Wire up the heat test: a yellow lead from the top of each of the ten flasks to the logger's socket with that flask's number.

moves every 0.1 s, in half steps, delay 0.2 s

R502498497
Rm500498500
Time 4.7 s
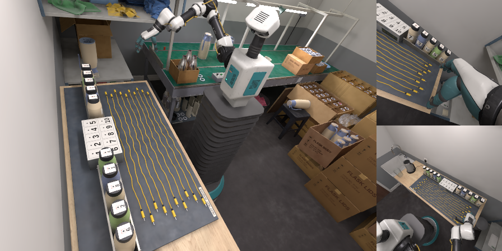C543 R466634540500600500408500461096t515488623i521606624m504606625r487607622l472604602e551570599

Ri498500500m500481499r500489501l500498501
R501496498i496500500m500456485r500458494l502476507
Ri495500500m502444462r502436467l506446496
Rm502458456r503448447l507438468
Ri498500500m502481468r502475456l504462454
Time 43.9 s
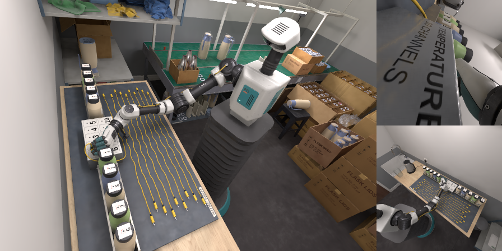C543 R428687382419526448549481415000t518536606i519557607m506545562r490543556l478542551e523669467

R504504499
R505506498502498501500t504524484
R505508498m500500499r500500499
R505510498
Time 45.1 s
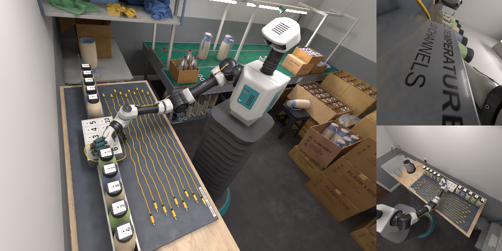C543 R428689382419525447549478416000t517537606i519556607m506545562r490543556l478542551e522667467

R506518496515500495500
R503516497507500486500
R502516501500500487500
R504516501497500497500
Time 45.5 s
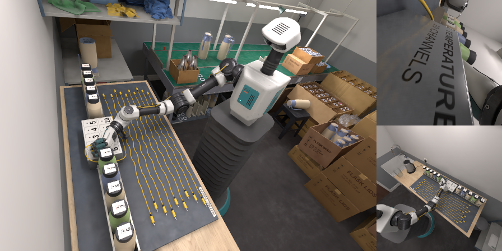C543 R428690382418525448549485414000t516537606i519556607m506545562r490543556l478542551e523668466

R506516502497500503500
hold
hold
R506516500500500500500
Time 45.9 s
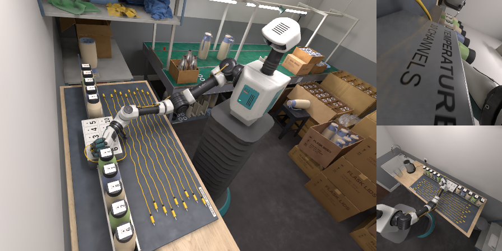C543 R428690382419526448549481415000t516537606i519556607m506545562r490543556l478542551e523668466

hold
hold
hold
hold
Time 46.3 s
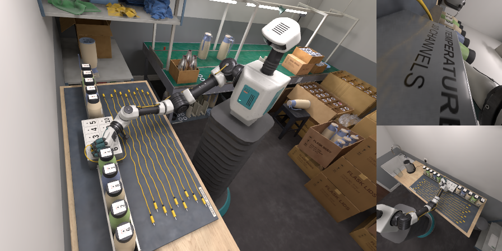C543 R428690382419525448549481415000t516537606i519556607m506545562r490543556l478542551e523668467

hold
Rt508523484
R504514501
R504508501
R504504499499498496500
R504506501496500492500
R504510501494500492500
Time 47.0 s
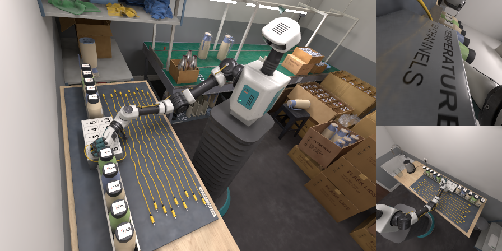C543 R428690382419526448549481415000t517537606i519556607m506545562r490543556l478542551e523668467

R506514502491500495500
R508516503491500501500
R510518501497500514500
R513518500508500518500
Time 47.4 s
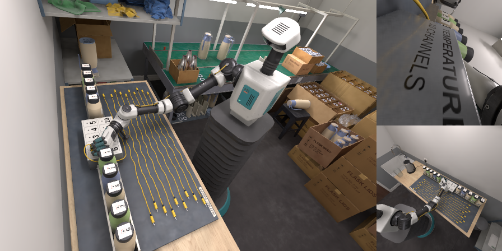C543 R428690382420526446548475416000t517537606i519556607m506545562r490543556l478542551e522667467

R512518496520500509500
R508518496521500495500
R503514497511500481500
R502510501501500479500
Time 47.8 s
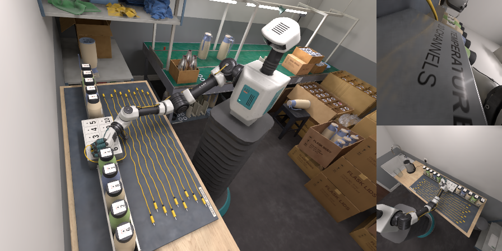C543 R428690382417523448550485414000t517537606i519556607m506545562r490543556l478542551e523668467

R506512502494500494500
R508512503492500506500
R508512503495500507500
hold
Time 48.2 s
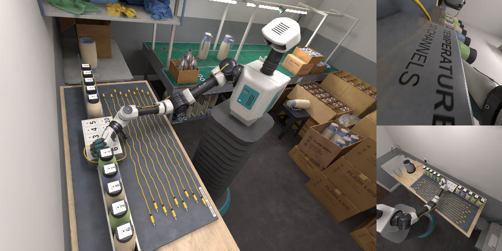C543 R428691382419528448548481415000t517537606i519556607m506545562r490543556l478542551e522667466

hold
R508506503
R506500500
R506494500
